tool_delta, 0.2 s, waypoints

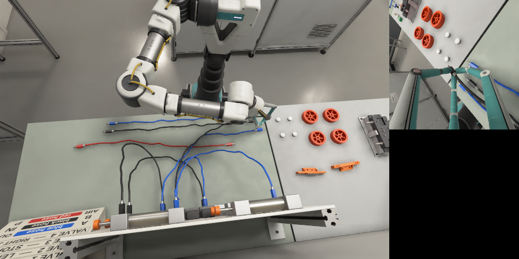R 368 838 408, 61 79 10, -78 62 -13, 8, tips 0 -14 196, 8 4 198, -7 4 198. Base. Camera 904, 6 93 37, 100 -6 0

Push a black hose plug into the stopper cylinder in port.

R522504449507520521548t500529489i452478469m546477469 B500500500
